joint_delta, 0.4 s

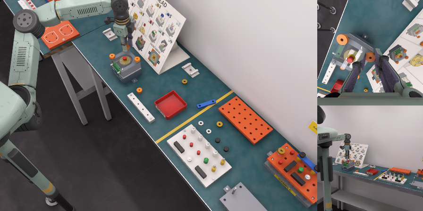R joints -41 114 88 85 66 93 -151, 771 -46 125, 0 0 -100, 97 26 0, 23. Torso joints 568. Base. Camera 44 -779 1144, 44 34 -83, 58 -81 -3

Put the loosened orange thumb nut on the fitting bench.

R486500459467505550739499
